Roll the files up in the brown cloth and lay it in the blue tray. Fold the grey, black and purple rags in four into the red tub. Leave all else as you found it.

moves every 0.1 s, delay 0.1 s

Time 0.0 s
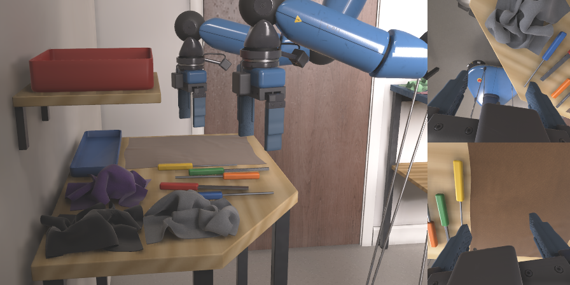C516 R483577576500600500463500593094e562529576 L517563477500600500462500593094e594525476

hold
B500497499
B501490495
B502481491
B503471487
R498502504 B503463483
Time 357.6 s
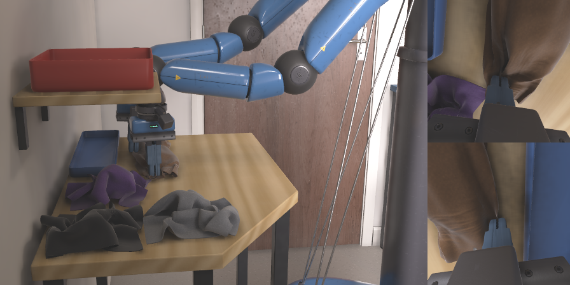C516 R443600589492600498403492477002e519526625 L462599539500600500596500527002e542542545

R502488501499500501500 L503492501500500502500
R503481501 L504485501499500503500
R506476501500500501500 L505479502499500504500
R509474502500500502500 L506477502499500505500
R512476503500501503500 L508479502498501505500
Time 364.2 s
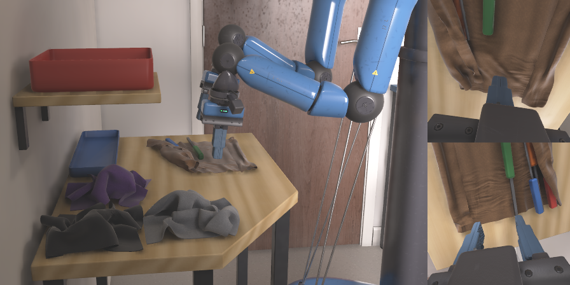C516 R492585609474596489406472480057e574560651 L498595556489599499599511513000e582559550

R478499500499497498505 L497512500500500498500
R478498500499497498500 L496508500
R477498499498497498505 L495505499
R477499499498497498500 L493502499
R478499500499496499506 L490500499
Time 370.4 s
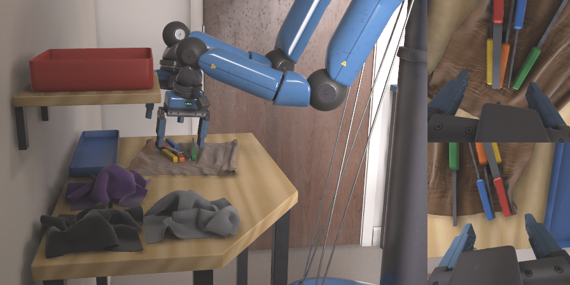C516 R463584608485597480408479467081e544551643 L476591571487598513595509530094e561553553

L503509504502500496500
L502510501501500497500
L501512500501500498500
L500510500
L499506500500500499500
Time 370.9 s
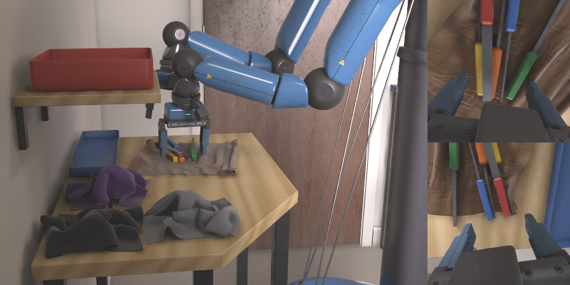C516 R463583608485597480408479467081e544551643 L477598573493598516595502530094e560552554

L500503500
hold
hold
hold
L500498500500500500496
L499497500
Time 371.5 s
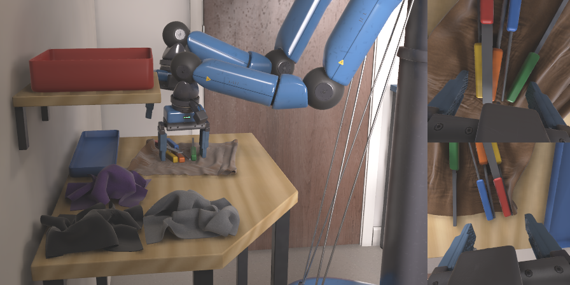C516 R463583608485597480408479467081e544551643 L477599573494598516595501530094e559552554

hold
hold
hold
L501500500500500501496
hold
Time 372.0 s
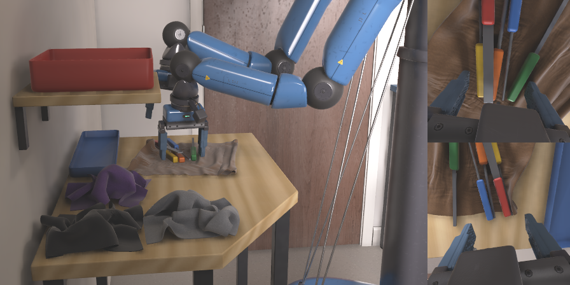C516 R463584608485597480408479467081e544551643 L477598573494598516595501530086e559552554

L500500500500500500496
hold
L500500500500500500495
hold
L500499500500500500496
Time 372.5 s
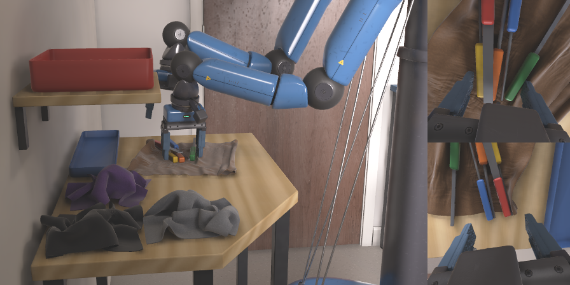C516 R463584608485597480408479467081e544551643 L477598573493598516595502530077e559552554

hold
L500500500500500500496
hold
hold
L500499500500500500496
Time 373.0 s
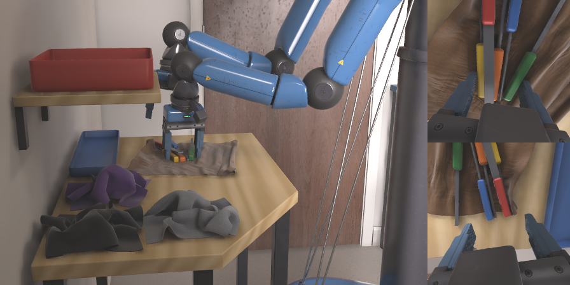C516 R463583608485597480408479467081e544551643 L477598573493598516595502530069e559552554

hold
L500500500500500500496
L501500500
hold
hold
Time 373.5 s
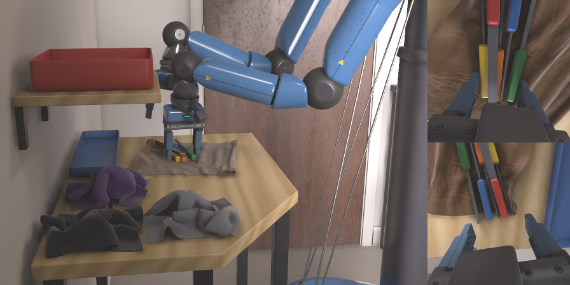C516 R463584608485597480408479467081e544551643 L477598573493598516595502530061e559552554

L500500500500500500496
hold
L500499500500500500496
hold
hold
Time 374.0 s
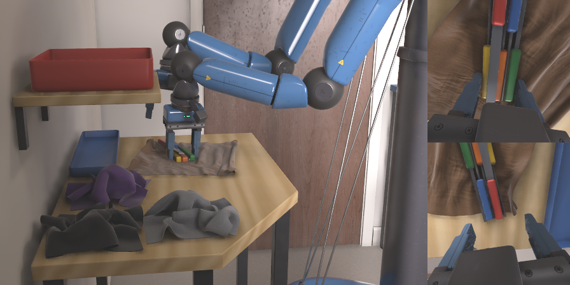C516 R463583608485597480408479467081e544551643 L477598573493598516595502530053e559552554

L500500500500500500496
hold
L501500500500500500496
hold
L500501500500500500496
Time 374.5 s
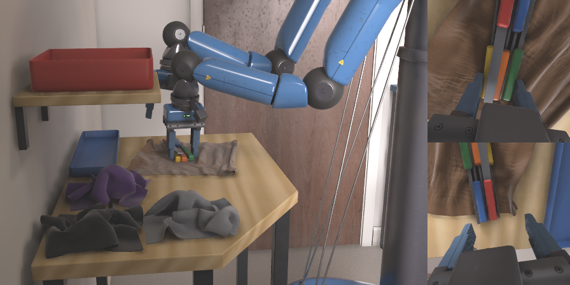C516 R463583608485597480408479467081e544551643 L477598573493598516595502530049e559552554

hold
L500502500500500500496
hold
hold
hold
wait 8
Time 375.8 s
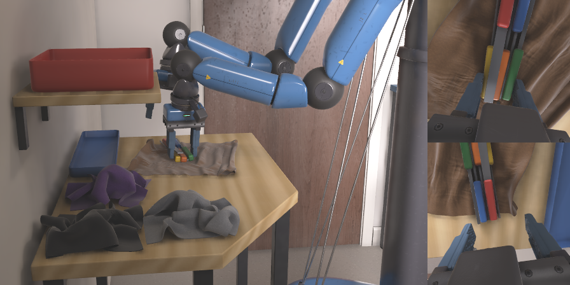C516 R463583608485597480408479467081e544551643 L477598573493598516595502530048e559552554

hold
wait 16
L501502500500500500505
hold
hold
hold
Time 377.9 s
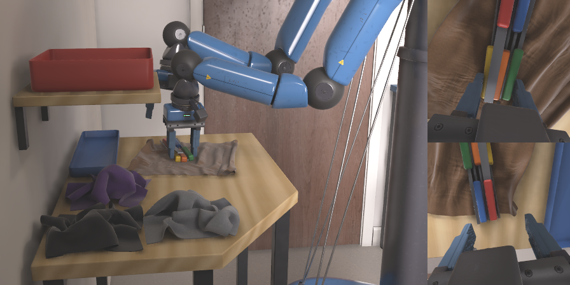C516 R463583608485597480408479467081e544551643 L477598573493598516595502530048e559552554

hold
hold
hold
hold
hold
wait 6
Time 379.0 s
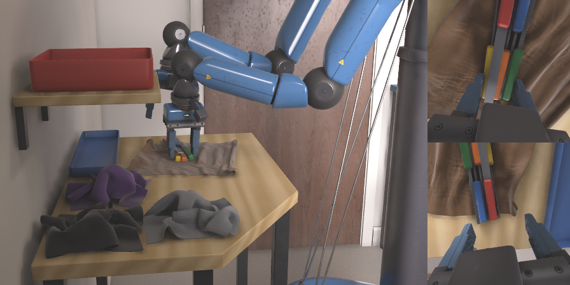C516 R463583608485597480408479467081e544551643 L477598573493598516595502530048e559552554

hold
hold
hold
hold
hold
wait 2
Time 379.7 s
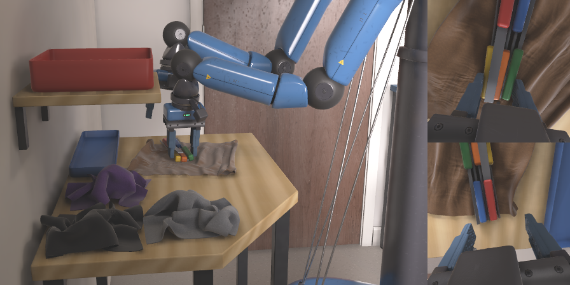C516 R463583608485597480408479467081e544551643 L477598573493598516595502530048e559552554

hold
hold
hold
hold
hold
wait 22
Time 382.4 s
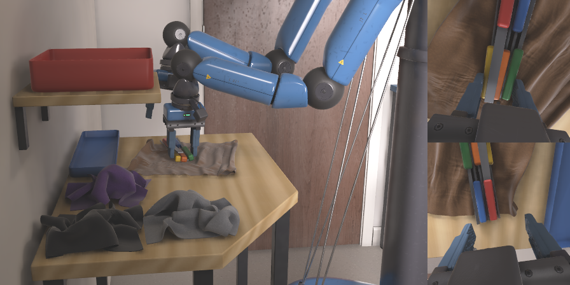C516 R463583608485597480408479467081e544551643 L477598573493598516595502530047e559552554

L500503500500500500505
hold
hold
hold
hold
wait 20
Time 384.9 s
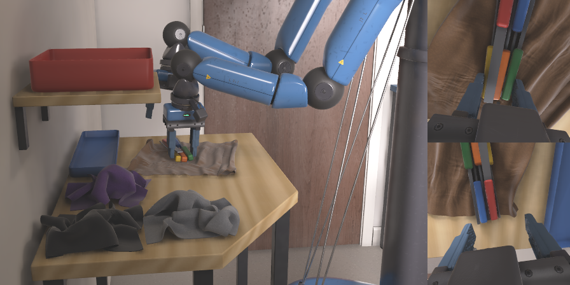C516 R463583608485597480408479467081e544551643 L477598573493598516595502530047e559552554

hold
hold
hold
hold
hold
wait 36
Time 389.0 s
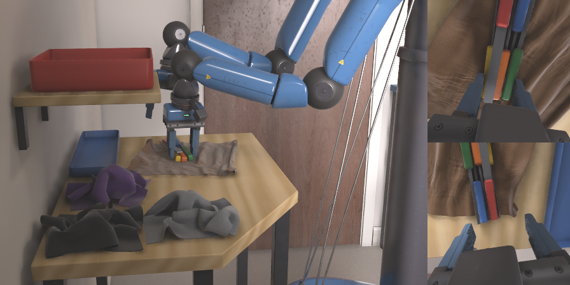C516 R463583608485597480408479467081e544551643 L477598573493598516595502530047e559552554

hold
hold
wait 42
R501503498500501498497
R503507496500502496496
R505512494500502495500
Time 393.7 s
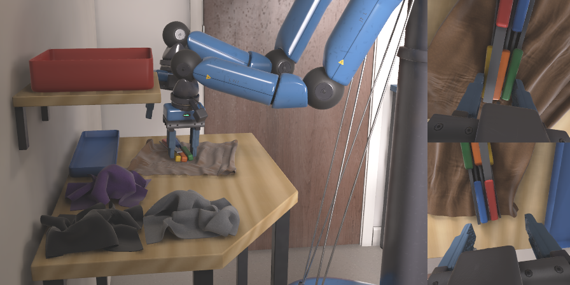C516 R463584608486597480407480468081e544551643 L477598573493598516595502530047e559552554

R507515493500502493500 L501503500500500499510
R507517493500502492496 L501503500500500499506
R505516493501502493500
R503512495501501494495
R502509498501501496500
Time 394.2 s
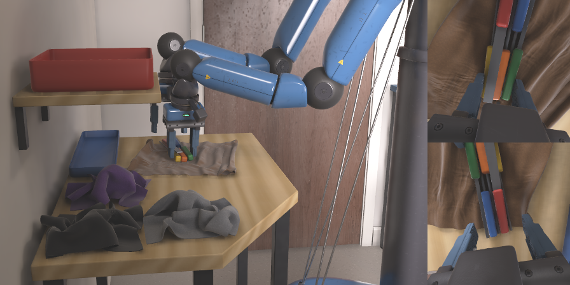C516 R466592605498598481404493471073e542549641 L477598573493598516595501530051e559552554

R502510500501500497500
R501511500501500498500 L500500500
R500509500500500499500 L500501500
R500506500
R500503500
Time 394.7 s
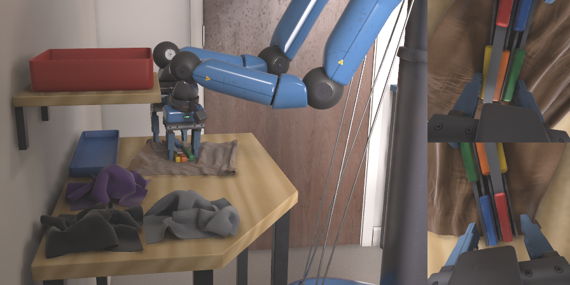C516 R467598604503598483404498472068e540548641 L477599573494598516595501530053e559552554

hold
hold
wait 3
R501499500
hold
hold
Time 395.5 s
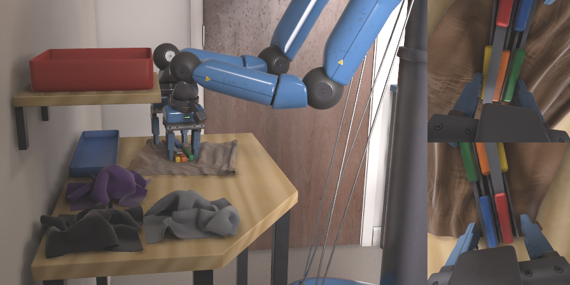C516 R467598604503598483404498472068e540548641 L477599573494598516595501530053e559552554

R500500500
R500500500500500500496 L500500500500500500496
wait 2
R500500500500500500496
hold
R500500500500500500496 L501500500500500500496
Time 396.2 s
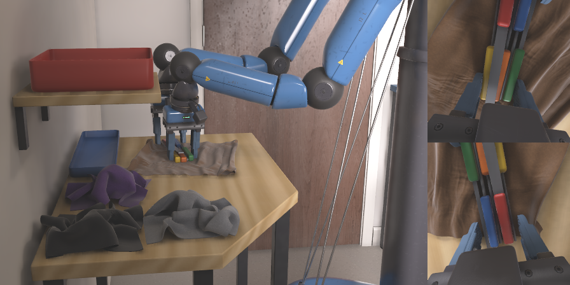C516 R467599604503598483404498472060e540548641 L477599573494598516595501530050e559552554

hold
R500499500500500500496 L500500500500500500496
hold
R500500500500500500496
hold
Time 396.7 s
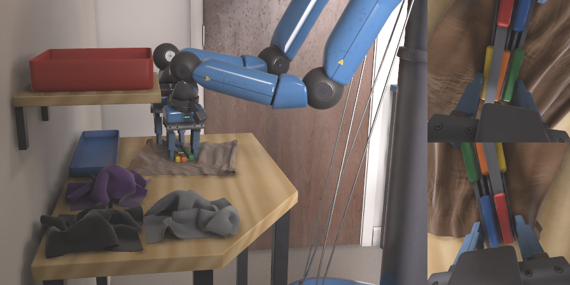C516 R467598604503598483404498472052e540548641 L477599573494598516595501530049e559552554

R500500500500500500496 L501500501500500500505
hold
hold
L500500500
R500500500500500500496
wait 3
R501500500500500500505
hold
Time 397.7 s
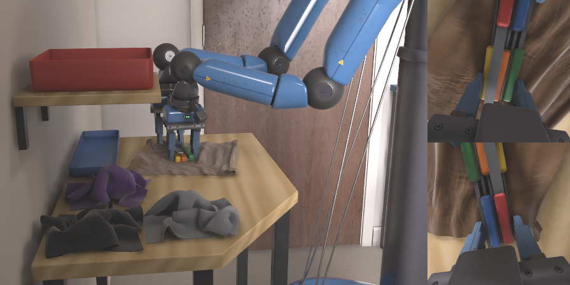C516 R467598604504598483404498471047e540548641 L477599573493598516595501530049e559552554

R500500500
hold
hold
hold
hold
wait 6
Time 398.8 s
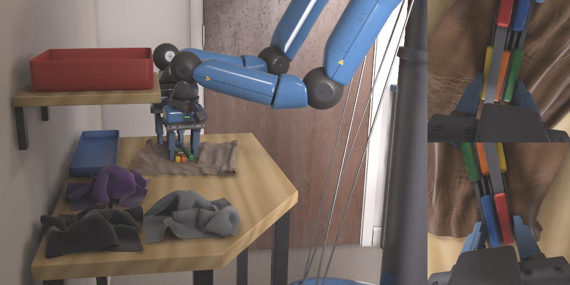C516 R467599604504598483404498472047e540548641 L477599573493598516595501530049e559552554

hold
hold
hold
hold
hold
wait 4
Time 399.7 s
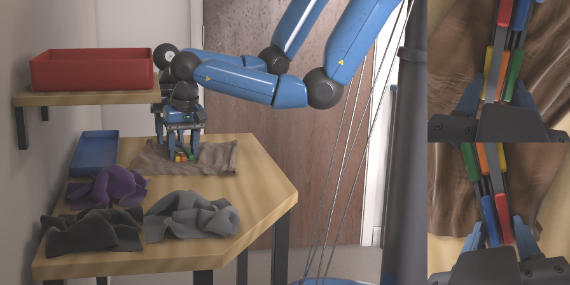C516 R467599604504598483404498472047e540548641 L477599573493598516595502530049e559552554

hold
hold
hold
hold
hold
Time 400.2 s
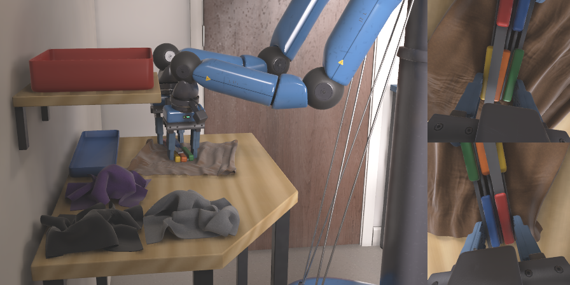C516 R467599604504598483404499471046e540548641 L477599573493598516595502530049e559552554

hold
hold
hold
hold
R500499500
R500498500 L501498500
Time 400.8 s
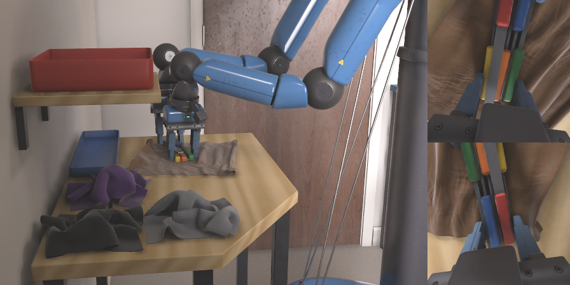C516 R467599604504598483404499471046e540548641 L477599573493598516595502530049e559552554

R500496500 L501496500
R500493500 L500494500
R500492500 L500492500
R500491500 L500491500
R500492500 L500492500
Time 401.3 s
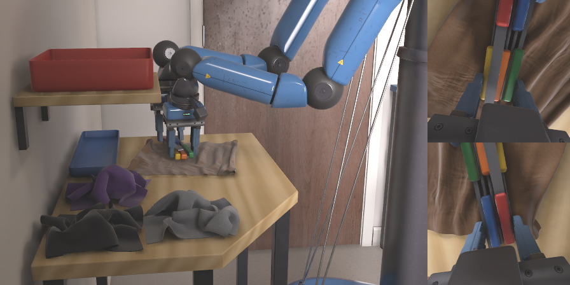C516 R467596604504598483404499471046e540548641 L477597573493598516595501530049e559552554

R500495500 L500495500
hold
hold
L501500500
hold
hold
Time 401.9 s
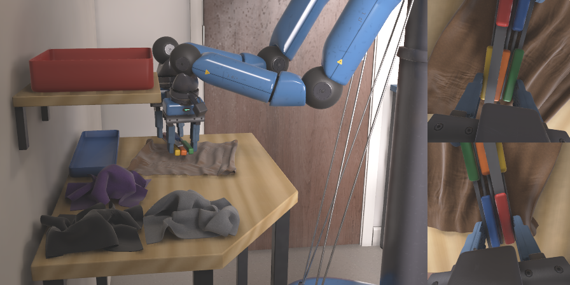C516 R467594604504598483404499471046e539548640 L477594573493598516595501530049e559552554

hold
L501499500
hold
hold
hold
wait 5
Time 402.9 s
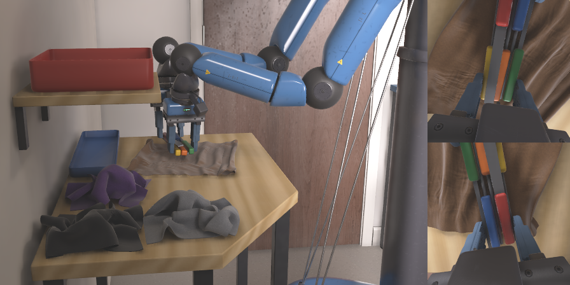C516 R467594604504598483404499471046e540548640 L477594573493598516595501530049e559552554

hold
R501499498500502500500 L500499498500502500500
R501498496500503500500 L499498495500503500500
R502498493500505501500 L497498492500505500500
R502498490500506501500 L496499489500506500500
R503499488500507500500 L495499487500507500500
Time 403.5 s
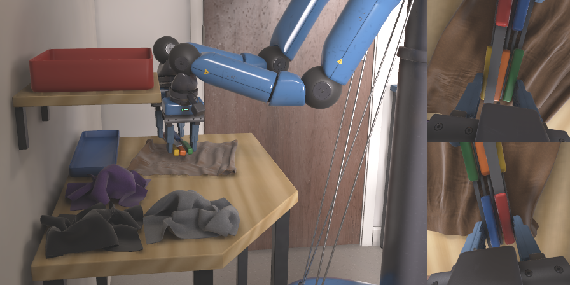C516 R468594602503598483403498476046e540548640 L476594571494598516597502526049e558551553

R503499487500508500500 L495499486500508500500
R503500487500508500500 L494500486500508500500
R503500487500508500500 L495500486500508500500
R503501488500508500500 L495501487500507500500
R503501489500507501500 L496502489500507500500
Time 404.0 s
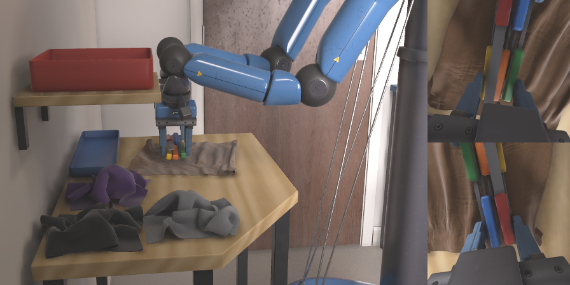C516 R469594595501598483400499490046e541548637 L473594563496598517599502511049e554549550

R502503491500505500496 L496502491500506500496
R502504493500504500500 L497503493500504500500
R501505496 L498505496
R501506498500501500500 L499506498
R500506500500500500496 L500507499499500500496
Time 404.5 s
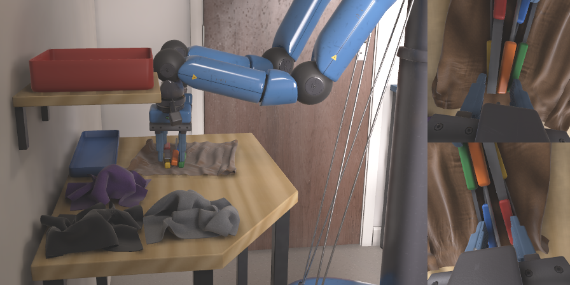C516 R470596591498599483400498500038e542548636 L471596558498598518600501502041e551548549

R500508500 L500509499
R500509501500500499496 L500510500500500500496
hold
R500509500500500498496 L500510500501500500496
hold
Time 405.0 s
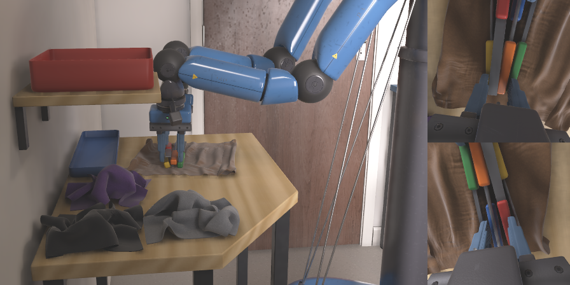C516 R470596591497598483400496500030e542548636 L471596558498599517600502502033e551548549

R500509500500500498496 L500510500500500500496
hold
R500509501500500498496 L500510500500501500496
hold
R500509501500500498496 L500510500501501500496
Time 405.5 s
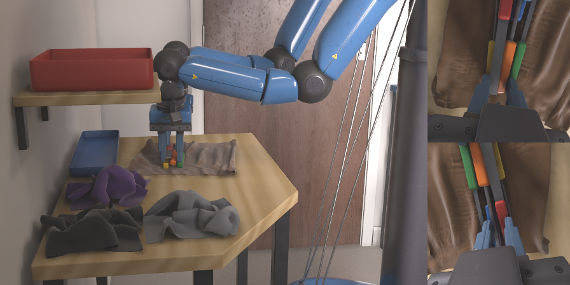C516 R470596591496598483400496500021e543548636 L471596558498599517600501502029e551548549

hold
R500509501500500498496
R501506501500500498496 L500507500
R501501501 L500502500500500500505
R500500501500500498523 L500500500500500500517
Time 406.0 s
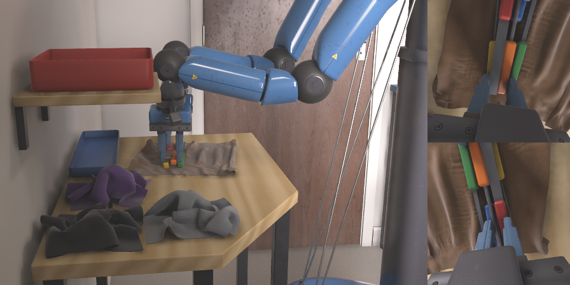C516 R470596591497598482400497500017e543549636 L471596558498598518600502502029e551548548

hold
R500499501
hold
hold
hold
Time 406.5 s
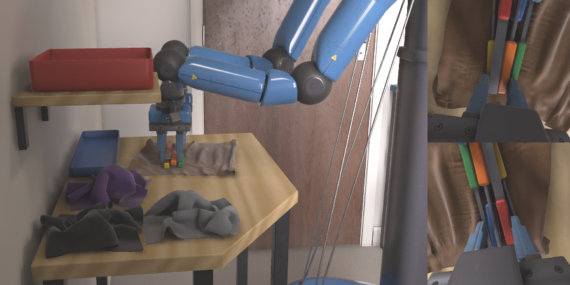C516 R470595591498598482400498500040e542549636 L471596558498598518600502502038e551548548

hold
hold
R500498500 L501497500
R500493500 L501493500
R500490500 L500490500
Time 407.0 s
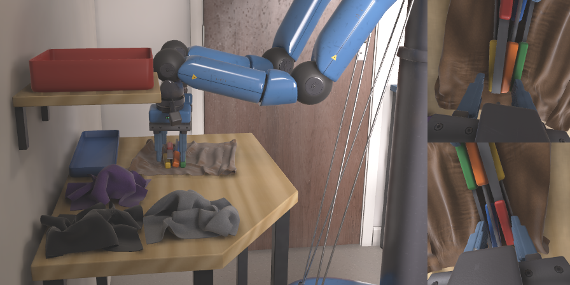C516 R470595591498598482400498500040e542548636 L471595558498598518600502502046e551548548

R499489499 L499489500
R497488501501500500500 L496488499
R495485503501500501500 L493485497499500501500
R491486507502500503500 L489487494497500503495
R486490510503500504500 L485491491496500504500
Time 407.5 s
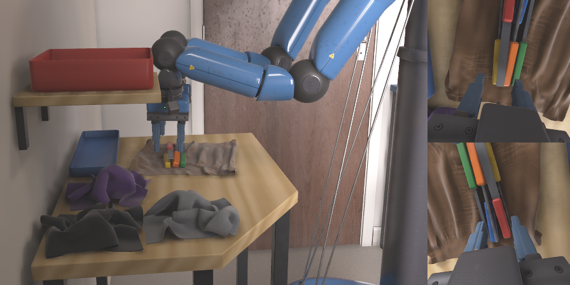C516 R469588591498599483400498500040e541547635 L469589557497599517600502502046e549547548

R484494512504500505500 L482495489496500505500
R484496514504500505500 L481497488496500505500
R484496514504500505500 L481497488496500505496
R483496514504500505500 L482497487496500505500
R485496512504500505500 L484497489496500505495
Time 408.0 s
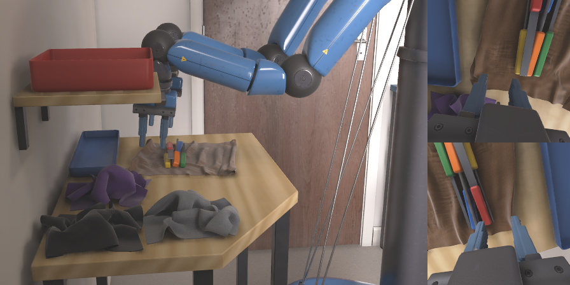C516 R460585598489599490401489500040e538546636 L460586551489599509599511501037e545544548

R489496509503500504500 L487497492497500504500
R493498506502500503500 L493499495
L497500498499500501500
hold
L501499500
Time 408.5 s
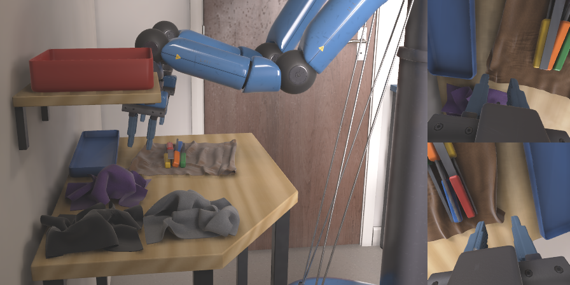C516 R455583602483598494402483499040e536545636 L454585547483598505599517501032e542542547

hold
hold
R502502501501500499493 L500500500
R503506502501499498500
R504510502501498497500
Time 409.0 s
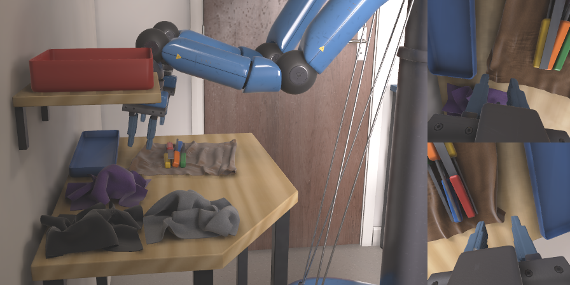C516 R455584603483598495401483499040e537545636 L454585547483598505599517501032e542542547

R505512503502498496500
R505513504502498495493
R505514504502498495500
R505515503502499496493
R504514502501499496500
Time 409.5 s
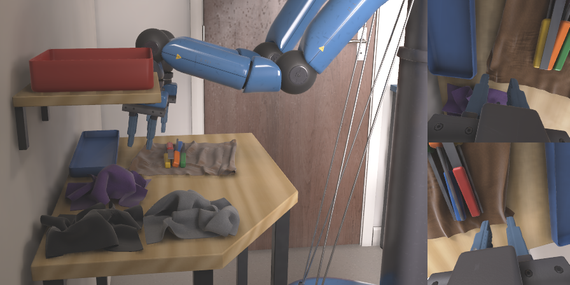C516 R458591604491600498401491495026e536545636 L454585547483598505599517501032e542542547

R503511501501500496493 L500501499
R501509501501500498500 L499503499500499499497
R500509500501500498495 L497505498499498497500
R499509500500500498500 L497506497499498497500
R498507500500500498497 L497507497499498497500
